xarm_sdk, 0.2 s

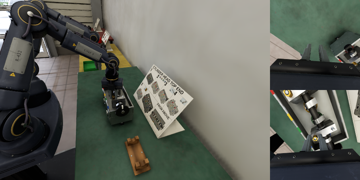R 472 -57 169, 0 0 -100, 86 -51 0, 21. L 472 280 207, 0 0 -100, 49 -87 0, 23. Base. Camera 297 -611 629, 41 71 -58, 88 -46 5
right.set_servo_cartesian([471.7, -57.0, 168.6, 179.8, 0.1, 59.2])
right.set_gripper_position(162)
left.set_servo_cartesian([472.4, 280.1, 206.7, 179.8, -0.2, 29.6])
left.set_gripper_position(179)
base.move(0.0, 0.0, 0.0)

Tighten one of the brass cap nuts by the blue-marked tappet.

right.set_servo_cartesian([471.6, -56.9, 168.9, 179.8, 0.2, 85.7])
left.set_servo_cartesian([472.3, 280.3, 206.8, 179.8, -0.2, 29.6])
